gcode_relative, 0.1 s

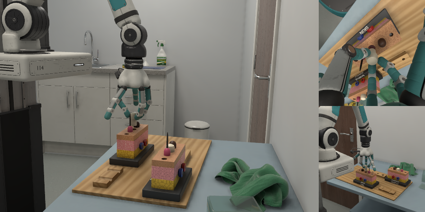R 415 96 935, -1 1 -100, 99 15 -1, 22, tips 0 -18 145, 112 -36 129, 12 16 147, -11 16 147, -112 -36 129. Camera 960 -821 1170, -43 88 -19, 90 45 2

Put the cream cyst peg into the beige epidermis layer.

G91 G1 X-0.2 Y0.0 Z-0.9 A0.0 B0.3 C0.0 S7.3
